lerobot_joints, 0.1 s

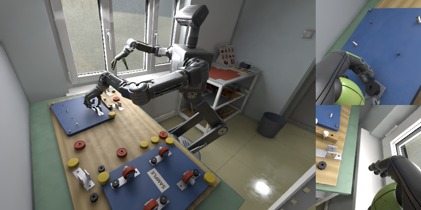R joints 52 72 -41 113 68 -73 27, 480 -338 175, -1 0 -100, 99 16 -1, 96, tips 15 -12 123, 21 106 124, 4 106 125, -13 107 122, -28 104 102. L joints 73 17 -83 75 39 -73 72, 620 55 50, 1 0 -100, -99 -14 -1, 30, tips 15 -24 124, 24 -69 125, 7 -69 125, -10 -41 64, -22 -40 57. Torso joints 342. Base. Camera 364 882 565, -16 -84 -52, -99 14 8
{"right_j1.pos": 52.3, "right_j2.pos": 71.7, "right_j3.pos": -40.9, "right_j4.pos": 113.1, "right_j5.pos": 68.3, "right_j6.pos": -72.9, "right_j7.pos": 26.6, "right_grip.pos": 100, "right_thumb_x.pos": 15.0, "right_thumb_y.pos": -12.1, "right_thumb_z.pos": 123.1, "right_index_x.pos": 21.1, "right_index_y.pos": 105.7, "right_index_z.pos": 124.2, "right_middle_x.pos": 4.0, "right_middle_y.pos": 106.4, "right_middle_z.pos": 125.3, "right_ring_x.pos": -12.5, "right_ring_y.pos": 106.7, "right_ring_z.pos": 121.6, "right_little_x.pos": -28.2, "right_little_y.pos": 104.4, "right_little_z.pos": 102.2, "left_j1.pos": 73.1, "left_j2.pos": 17.0, "left_j3.pos": -83.0, "left_j4.pos": 74.9, "left_j5.pos": 38.6, "left_j6.pos": -73.0, "left_j7.pos": 71.6, "left_grip.pos": 31, "left_thumb_x.pos": 14.9, "left_thumb_y.pos": -23.9, "left_thumb_z.pos": 123.9, "left_index_x.pos": 24.1, "left_index_y.pos": -69.1, "left_index_z.pos": 125.2, "left_middle_x.pos": 6.6, "left_middle_y.pos": -68.8, "left_middle_z.pos": 125.0, "left_ring_x.pos": -9.8, "left_ring_y.pos": -41.0, "left_ring_z.pos": 64.0, "left_little_x.pos": -21.8, "left_little_y.pos": -39.7, "left_little_z.pos": 56.8, "t1.pos": 342.2, "forward.pos": 0.0, "left.pos": 0.0, "turn_left.pos": 0.0}

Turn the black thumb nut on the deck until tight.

{"right_j1.pos": 52.3, "right_j2.pos": 71.7, "right_j3.pos": -40.9, "right_j4.pos": 113.1, "right_j5.pos": 68.3, "right_j6.pos": -72.9, "right_j7.pos": 26.5, "right_grip.pos": 100, "right_thumb_x.pos": 14.9, "right_thumb_y.pos": -12.0, "right_thumb_z.pos": 123.1, "right_index_x.pos": 21.1, "right_index_y.pos": 105.6, "right_index_z.pos": 124.2, "right_middle_x.pos": 3.9, "right_middle_y.pos": 106.3, "right_middle_z.pos": 125.3, "right_ring_x.pos": -12.6, "right_ring_y.pos": 106.7, "right_ring_z.pos": 121.6, "right_little_x.pos": -28.2, "right_little_y.pos": 104.3, "right_little_z.pos": 102.2, "left_j1.pos": 73.1, "left_j2.pos": 16.9, "left_j3.pos": -83.0, "left_j4.pos": 74.7, "left_j5.pos": 38.7, "left_j6.pos": -72.9, "left_j7.pos": 71.3, "left_grip.pos": 31, "left_thumb_x.pos": 15.2, "left_thumb_y.pos": -23.9, "left_thumb_z.pos": 123.6, "left_index_x.pos": 24.1, "left_index_y.pos": -69.1, "left_index_z.pos": 125.2, "left_middle_x.pos": 6.7, "left_middle_y.pos": -68.8, "left_middle_z.pos": 125.1, "left_ring_x.pos": -9.9, "left_ring_y.pos": -41.1, "left_ring_z.pos": 65.6, "left_little_x.pos": -21.8, "left_little_y.pos": -39.6, "left_little_z.pos": 58.1, "t1.pos": 342.2, "forward.pos": 0.0, "left.pos": 0.1, "turn_left.pos": 0.0}
